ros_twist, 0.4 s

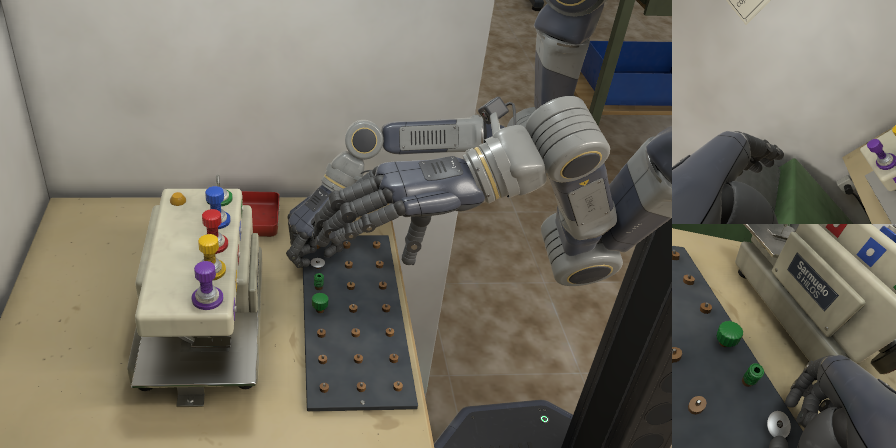R 470 -185 779, -4 10 -99, 90 43 0, 18, tips 17 24 106, 17 70 108, 6 44 75, -10 40 66, -22 40 59. L 467 191 1138, 47 0 -88, -88 -1 -47, 96, tips 15 12 123, 21 -106 124, 4 -106 125, -13 -107 122, -28 -104 102. Base. Camera 610 819 1661, -13 -78 -62, -99 14 4

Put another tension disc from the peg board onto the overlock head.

right_twist: {linear: {x: -0.001, y: 0.000, z: -0.014}, angular: {x: 0.00, y: 0.00, z: 0.00}}
right_gripper: {position: 0.018}
right_thumb: {thumb_x: 0.000, thumb_y: 0.000, thumb_z: 0.000}
right_index: {index_x: 0.000, index_y: 0.000, index_z: 0.000}
right_middle: {middle_x: 0.000, middle_y: 0.000, middle_z: 0.000}
right_ring: {ring_x: 0.000, ring_y: 0.000, ring_z: 0.000}
right_little: {little_x: 0.000, little_y: 0.000, little_z: 0.000}
left_twist: {linear: {x: 0.000, y: 0.000, z: 0.000}, angular: {x: 0.00, y: 0.00, z: 0.00}}
left_gripper: {position: 0.096}
left_thumb: {thumb_x: 0.000, thumb_y: 0.000, thumb_z: 0.000}
left_index: {index_x: 0.000, index_y: 0.000, index_z: 0.000}
left_middle: {middle_x: 0.000, middle_y: 0.000, middle_z: 0.000}
left_ring: {ring_x: 0.000, ring_y: 0.000, ring_z: 0.000}
left_little: {little_x: 0.000, little_y: 0.000, little_z: 0.000}
cmd_vel: {linear: {x: 0.000, y: 0.000}, angular: {z: 0.000}}
